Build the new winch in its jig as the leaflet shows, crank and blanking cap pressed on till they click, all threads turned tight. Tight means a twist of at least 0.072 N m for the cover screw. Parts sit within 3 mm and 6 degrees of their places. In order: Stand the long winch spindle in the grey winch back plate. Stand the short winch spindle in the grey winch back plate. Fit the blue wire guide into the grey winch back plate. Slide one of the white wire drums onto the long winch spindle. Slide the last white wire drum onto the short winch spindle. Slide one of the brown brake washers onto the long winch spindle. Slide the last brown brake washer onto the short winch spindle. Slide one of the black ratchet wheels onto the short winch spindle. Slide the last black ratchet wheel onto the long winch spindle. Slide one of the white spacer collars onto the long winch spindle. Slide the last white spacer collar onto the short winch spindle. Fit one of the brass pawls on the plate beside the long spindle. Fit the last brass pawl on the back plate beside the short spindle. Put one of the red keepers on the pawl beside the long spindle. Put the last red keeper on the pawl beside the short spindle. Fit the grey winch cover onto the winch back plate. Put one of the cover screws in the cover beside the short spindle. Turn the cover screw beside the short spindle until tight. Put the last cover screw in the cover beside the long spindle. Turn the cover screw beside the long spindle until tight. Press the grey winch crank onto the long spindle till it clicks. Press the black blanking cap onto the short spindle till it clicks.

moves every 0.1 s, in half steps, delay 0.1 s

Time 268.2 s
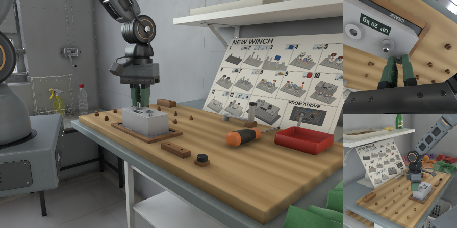C514 R476533425500600500400500504014e429424388

R489500497500388500500
R491500496500388500500
R492500494500388500500
R491500492500388500500
R493498490500390500500
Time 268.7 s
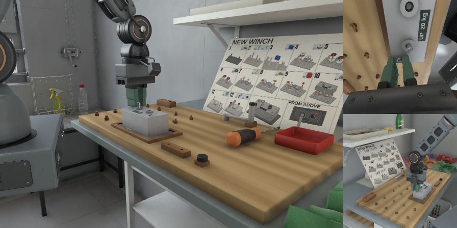C514 R474533423500600500446500416014e427423387

R497498488500388500500
R501500487500388500500
R501502489500396500486
R500500494500436500500
R499500498500476500500
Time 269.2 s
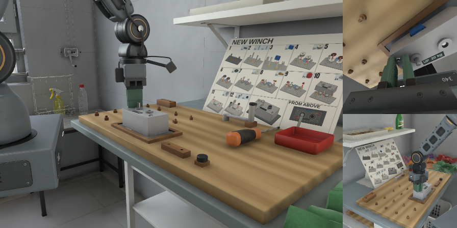C514 R473533421500600500534500406014e426423386

R500500500
hold
hold
R501500502500508500500
R500500506500548500500
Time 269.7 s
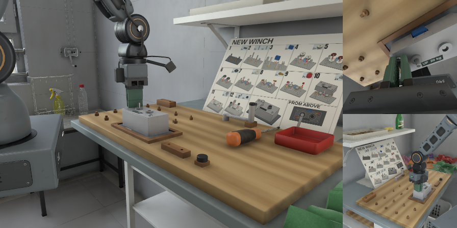C514 R473533421500600500533500406008e426423386

R501500510500588500500
R501500512500606500500
R503500512500612500500
R507500510502614499500
R509500510500610500500
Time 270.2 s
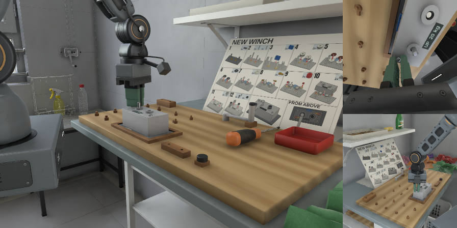C514 R474533423500600500442500418008e427423387

R510500507500612500500
R512500505500610500500
R511500503500610500500
R513500501500610500500
R512500499500612500500
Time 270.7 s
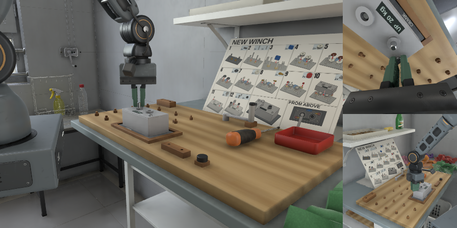C514 R476533425500600500400500510008e429424388

R512500497500612500500
R511500495500612500500
R510500493500610500500
R508500491500610500500
R505500490500612500500
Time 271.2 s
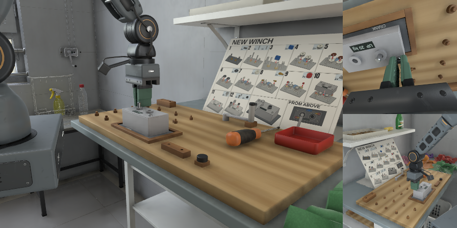C514 R479533423500600500460500591008e430424388

R503500489500610500500
R501500489500604500510
R500500494498566501506
hold
hold
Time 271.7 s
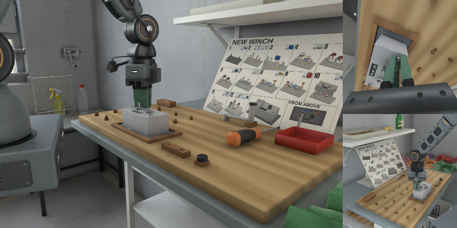C514 R479533421500600500529500596008e430424387

hold
hold
hold
hold
R501500504500454500500
R501500510502406499500
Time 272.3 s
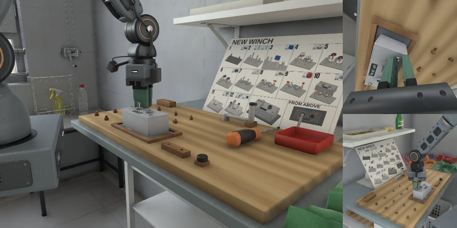C514 R479533421500600500515500599014e430424388

R499500511502390499500
R496500509499390498500
R495500510499390498500
R492500509500388500500
R491500507500388500500
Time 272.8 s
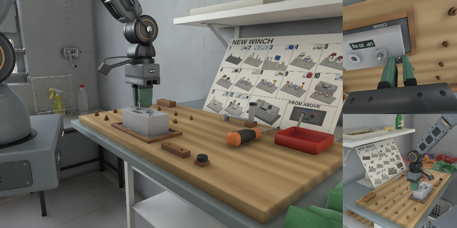C514 R478533424500600500422500562014e430424388

R489500505500390500500
R488500503500390500500
R489498499500390500500
R491498496500388500500
R491500496500390500500
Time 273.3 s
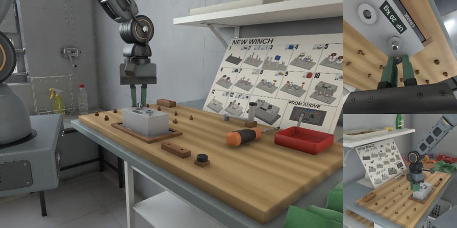C514 R475533424500600500407500463014e428424388

R490502495500388500500
R491500492500388500500
R495498489500390500500
R497500488500390500500
R499500488500390500500
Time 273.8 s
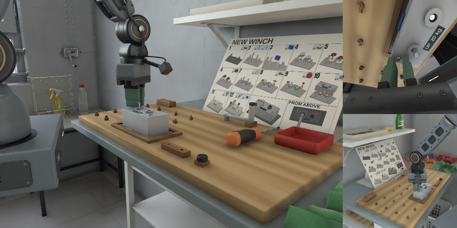C514 R473533422500600500486500401014e426423387

R501500489500396500486
R502500493502436499500
R501500498502478499500
R500500500500496500500
hold
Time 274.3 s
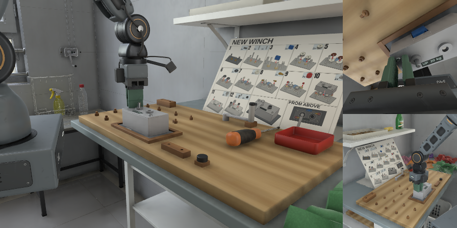C514 R474533421500600500535500406008e426423386

hold
R501500502500508500500
R500500506500548500500
R499500511500588500500
R501500512500606500500
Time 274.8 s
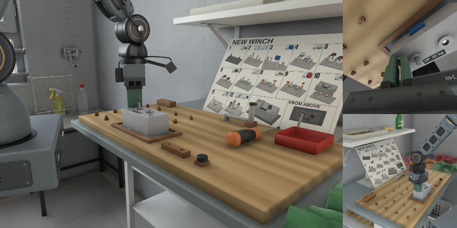C514 R473533422500600500502500400008e426423386

R503500512500612500500
R505500511500612500500
R507500510500612500500
R509500508500612500500
R510500507500610500500
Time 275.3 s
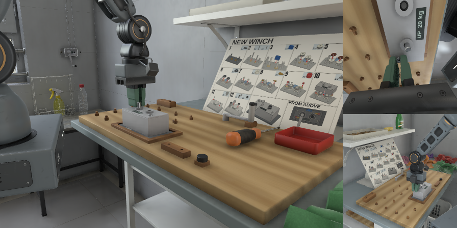C514 R475533424500600500414500449008e428424388

R512500505500610500500
R513500502500610500500
R512500499500610500500
R512500497502610499500
R511500495502612499500
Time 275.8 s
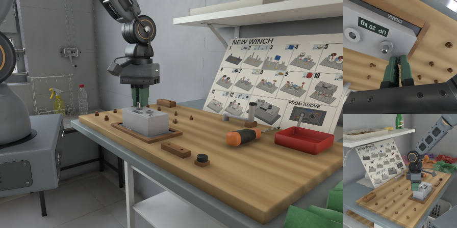C514 R478533424500600500413500549008e429424388

R510500493500612500500
R508500491500610500500
R505500490500612500500
R503500489500612500500
R501500489500604500510
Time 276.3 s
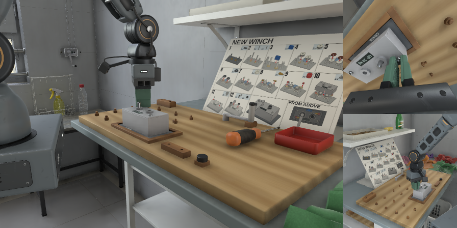C514 R479533422500600500501500600008e430424388

R502500493500564500506
hold
R502500499
R500500500500492500500
R499500504500454500500
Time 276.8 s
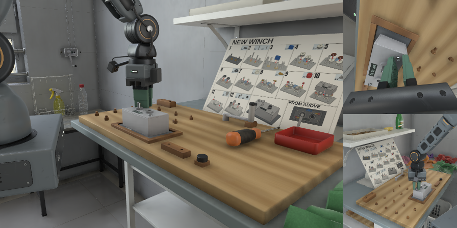C514 R479533421500600500527500596014e430424387

R501500510500412500500
R499500511500392500500
R496500509499390498500
R495500510499390498500
R492500509500388500500
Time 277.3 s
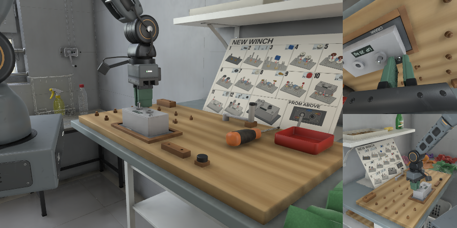C514 R479533424501600500437500578014e430424388

R490500507500388500500
R489500505500388500500
R490500503500388500500
R489500499500388500500
R489500497500390500500
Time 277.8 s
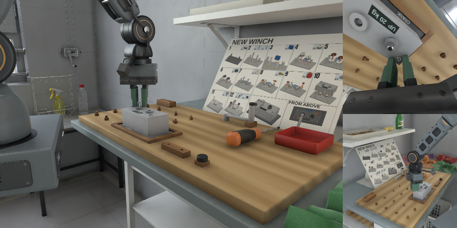C514 R476533425500600500401500484014e428424388

R490500495500388500500
R492500494500388500500
R491500492500390500500
R493500491500390500500
R497500488500388500500
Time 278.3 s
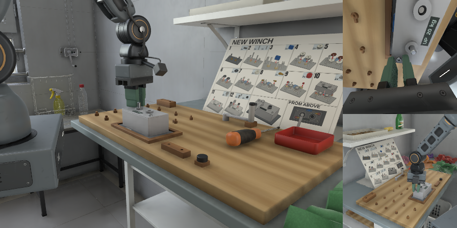C514 R473534423500600500465500406014e427423387

R501500487500388500500
R501500489500398500486
R500500494500436500500
hold
hold
